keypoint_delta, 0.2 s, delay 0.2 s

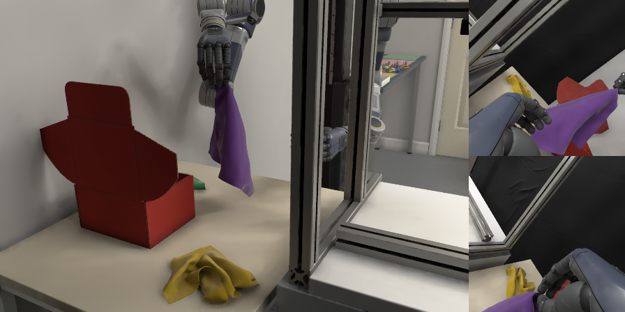R -32 211 1100, 2 95 -31, 8 -31 -95, 0, tips 15 41 122, 20 55 125, 4 56 124, -12 52 122, -28 54 109. L 151 380 1174, -100 0 9, 9 0 100, 49, tips 14 -15 124, 21 -79 125, 4 -79 126, -12 -80 122, -28 -81 110. Base. Camera 549, -1 34 94, 100 3 0

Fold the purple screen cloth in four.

R500500500t501505498i500496498m500499500r500500500l500500500 L500500500501500505500500496t500499500m500500500r500500500l500500500 B500500500
